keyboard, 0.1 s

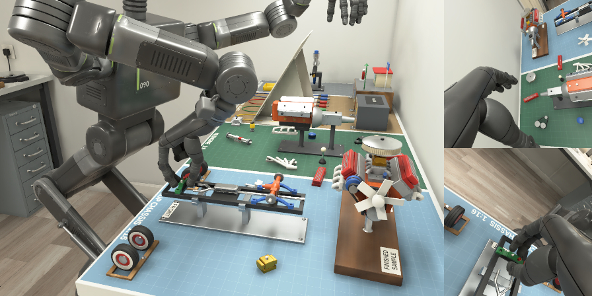R -81 324 639, 1 100 -1, -95 2 30, 15, tips 15 32 124, 24 62 125, 7 61 125, -10 43 56, -22 42 51. L 308 66 1053, 0 100 0, -12 0 99, 96, tips 15 12 123, 21 -106 124, 4 -106 125, -13 -107 122, -28 -104 102. Base. Camera 1181, -1 38 93, 100 2 0

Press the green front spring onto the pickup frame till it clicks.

R> ring 0 1 -2 little 0 -1 0
